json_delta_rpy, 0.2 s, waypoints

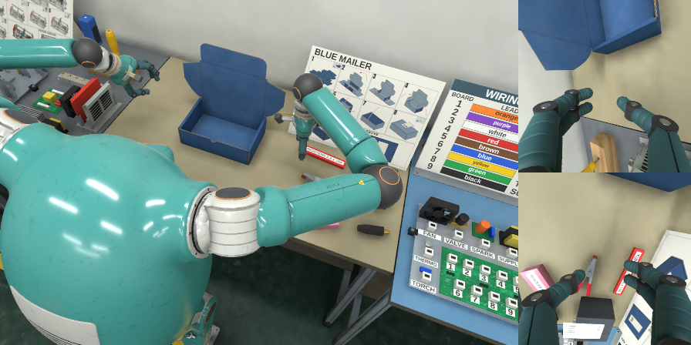R 471 -272 927, 8 -7 -99, 96 26 6, 54, tips 0 -36 145, 12 35 146, -12 35 146. L 485 248 973, 58 -25 -78, -75 20 -63, 34, tips 0 26 145, 12 -25 147, -12 -25 146. Base. Camera -243 -363 1734, 57 17 -80, 36 -93 5

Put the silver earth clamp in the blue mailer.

{"right": {"position": {"x": -7.8, "y": -30.4, "z": -1.8}, "rotation": {"roll": 1.4, "pitch": 1.8, "yaw": -9.0}, "thumb": {"thumb_x": 0.0, "thumb_y": -0.3, "thumb_z": 0.0}, "index": {"index_x": 0.0, "index_y": 0.3, "index_z": 0.0}, "middle": {"middle_x": 0.0, "middle_y": 0.3, "middle_z": 0.0}}, "left": {"position": {"x": -1.4, "y": 22.5, "z": 10.3}, "rotation": {"roll": -5.6, "pitch": -0.2, "yaw": 6.8}, "thumb": {"thumb_x": 0.0, "thumb_y": 0.1, "thumb_z": 0.0}, "index": {"index_x": 0.0, "index_y": 0.1, "index_z": 0.1}, "middle": {"middle_x": 0.0, "middle_y": -0.2, "middle_z": -0.2}}, "base": {"forward": -0.1, "left": 0.0, "turn_left": 0.0}}
